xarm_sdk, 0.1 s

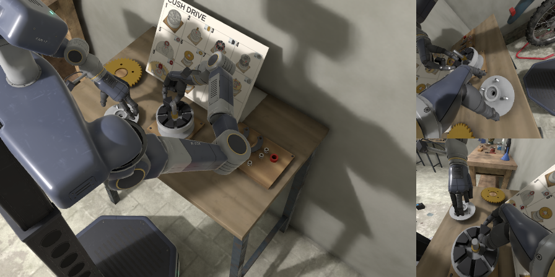R 420 59 108, -53 5 -85, 10 100 0, 13, tips 15 28 124, 15 66 125, 7 45 63, -10 43 56, -22 42 51. L 291 172 66, -1 -1 -100, -38 93 0, 96, tips 15 12 123, 23 -104 125, 7 -106 125, -10 -40 66, -21 -39 60. Base. Camera -115 -685 1226, 39 40 -83, 72 -69 0
right.set_servo_cartesian([419.8, 59.2, 108.2, -179.8, -31.9, 174.4])
right.set_gripper_position(115)
right.move_thumb(14.9, 27.5, 123.9)
right.move_index(14.9, 65.9, 124.8)
right.move_middle(6.6, 45.1, 62.7)
right.move_ring(-10.0, 42.6, 55.9)
right.move_little(-21.9, 41.8, 50.5)
left.set_servo_cartesian([291.2, 171.7, 65.7, -179.9, -0.5, -157.8])
left.set_gripper_position(850)
left.move_thumb(14.6, 12.3, 122.9)
left.move_index(23.2, -103.7, 125.0)
left.move_middle(6.6, -106.4, 125.4)
left.move_ring(-9.7, -40.4, 66.1)
left.move_little(-21.5, -38.9, 59.6)
base.move(0.0, 0.0, 0.0)

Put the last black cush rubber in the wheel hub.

right.set_servo_cartesian([418.1, 57.3, 105.6, -179.7, -31.9, 173.8])
right.set_gripper_position(0)
right.move_thumb(16.2, 38.3, 121.3)
right.move_index(16.2, 56.5, 122.4)
right.move_middle(6.6, 45.1, 62.6)
right.move_ring(-10.5, 42.0, 56.5)
right.move_little(-21.2, 41.0, 51.1)
left.move_thumb(14.6, 4.3, 124.9)
left.move_index(24.2, -100.7, 126.0)
left.move_middle(6.6, -103.4, 125.4)
left.move_ring(-9.8, -40.1, 65.5)
left.move_little(-21.2, -39.0, 59.5)
base.move(-0.1, 0.0, 0.0)
